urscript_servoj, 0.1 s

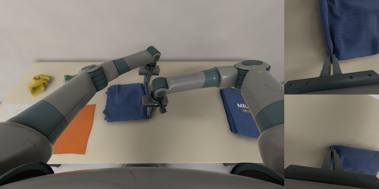R joints 72 27 -103 118 65 -72 89, 448 -50 826, -2 12 -99, -10 99 12, 9. L joints 66 0 -78 57 60 -92 62, 677 -27 826, -1 12 -99, -9 99 12, 8. Torso joints 775. Base. Head 0 55. Camera 129 -2 1489, 57 0 -82, 0 -100 0
servoj([1.2580, 0.4796, -1.8045, 2.0553, 1.1429, -1.2580, 1.5508]) # right
rq_move(238) # right
servoj([1.1501, -0.0065, -1.3683, 0.9985, 1.0470, -1.6096, 1.0735]) # left
rq_move(239) # left
set_torso([0.775])
set_base([0.000, 0.000, 0.0000])
set_head([0.0006, 0.9594])

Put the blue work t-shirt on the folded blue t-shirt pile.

servoj([1.3009, 0.4563, -1.7692, 2.0940, 1.1954, -1.3036, 1.5902]) # right
rq_move(246) # right
servoj([1.1809, 0.0397, -1.3423, 1.0894, 1.0704, -1.6728, 1.0981]) # left
rq_move(246) # left
set_base([0.000, 0.000, -0.0001])
